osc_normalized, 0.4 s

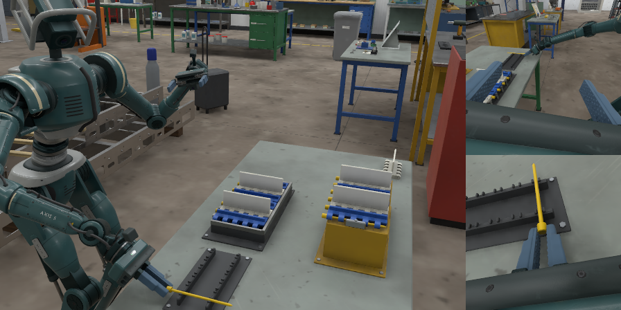R 654 -457 26, 85 0 -53, 1 -100 1, 11. L 374 248 319, 18 -98 -11, -96 -16 -22, 110. Base. Camera 1089 -1216 709, -31 87 -37, 94 35 2

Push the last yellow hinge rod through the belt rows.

[-0.031, 0.036, 0.115, 0.000, 0.000, 0.000, 1.00, 0.000, 0.000, 0.000, 0.000, 0.000, 0.000, -1.00, 0.000, 0.000, 0.000]
